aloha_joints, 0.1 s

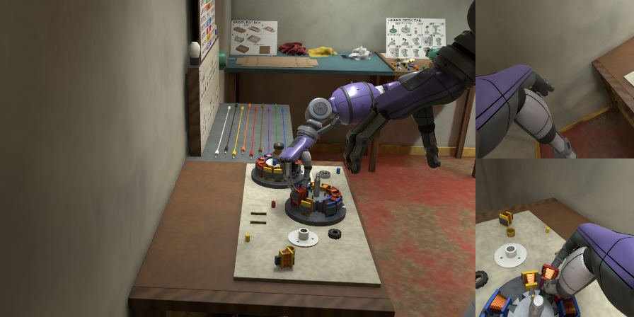R joints 43 57 -44 75 102 -51 -27, 472 -305 98, -15 34 -93, 90 44 2, 12, tips 15 28 124, 15 65 126, 6 44 63, -10 42 57. L joints 88 65 -50 124 71 -96 51, 420 242 415, 0 0 -100, -100 0 0, 96, tips 15 12 123, 21 -106 124, 4 -106 125, -13 -107 122. Torso joints 531. Base. Camera 645 870 684, 0 -92 -39, -100 0 1
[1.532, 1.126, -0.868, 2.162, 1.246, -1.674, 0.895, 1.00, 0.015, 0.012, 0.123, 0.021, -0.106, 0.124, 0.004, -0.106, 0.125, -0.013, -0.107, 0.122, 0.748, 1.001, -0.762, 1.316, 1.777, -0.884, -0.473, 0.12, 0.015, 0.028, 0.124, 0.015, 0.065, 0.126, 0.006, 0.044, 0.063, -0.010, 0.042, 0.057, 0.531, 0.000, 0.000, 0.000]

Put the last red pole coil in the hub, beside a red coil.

[1.532, 1.126, -0.868, 2.162, 1.246, -1.674, 0.895, 1.00, 0.015, 0.012, 0.123, 0.021, -0.106, 0.124, 0.004, -0.106, 0.125, -0.013, -0.107, 0.122, 0.743, 0.993, -0.761, 1.303, 1.777, -0.880, -0.485, 0.00, 0.016, 0.043, 0.120, 0.017, 0.050, 0.121, 0.006, 0.044, 0.063, -0.010, 0.042, 0.057, 0.531, 0.000, 0.000, 0.000]
